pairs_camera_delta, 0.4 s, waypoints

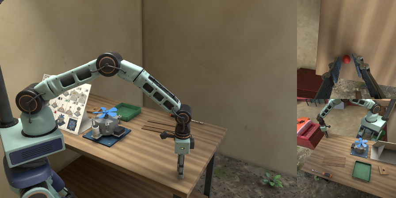R 141 320 1080, 0 92 39, 10 -39 92, 37. Base. Camera 742, 0 -92 -39

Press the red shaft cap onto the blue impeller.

position x=+0 y=+0 z=+0 rotation rx=+0.5 ry=+0.2 rz=-0.2 grip=-27 | base forward=+0 left=-1 turn_left=+0.0
